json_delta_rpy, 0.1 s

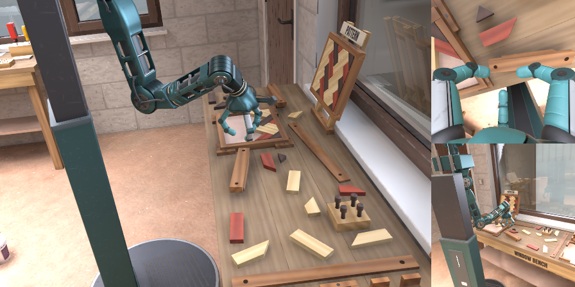R 354 -193 906, 1 0 -100, -94 -34 -1, 51, tips 0 -34 139, 29 17 138, -29 17 138. Base. Camera -100 -1170 1479, 30 82 -48, 92 -39 -10

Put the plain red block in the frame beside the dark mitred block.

{"arm": {"position": {"x": -12.6, "y": -20.2, "z": -1.1}, "rotation": {"roll": -0.1, "pitch": -0.2, "yaw": -6.5}, "grip": 0.35}}
